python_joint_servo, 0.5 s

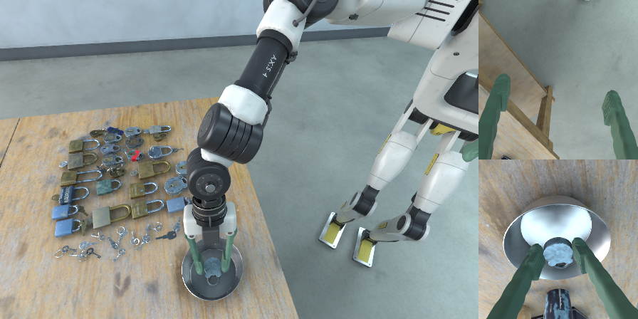R joints -51 144 37 59 -28 29 94, 756 -456 60, 27 21 -94, -60 80 0, 38. L joints 162 -5 -102 99 -66 39 -162, 430 -58 343, 0 0 -100, 0 100 0, 124. Torso joints 431. Camera 896 -347 655, -57 -28 -78, -51 86 6
right.servo_j([-0.896, 2.510, 0.653, 1.037, -0.482, 0.513, 1.646])
right.gripper.move(0.038)
left.servo_j([2.820, -0.088, -1.782, 1.724, -1.156, 0.682, -2.833])
left.gripper.move(0.124)
torso.move(0.431)

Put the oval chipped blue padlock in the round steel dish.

right.servo_j([-0.973, 2.523, 0.665, 0.989, -0.436, 0.499, 1.645])
right.gripper.move(0.028)
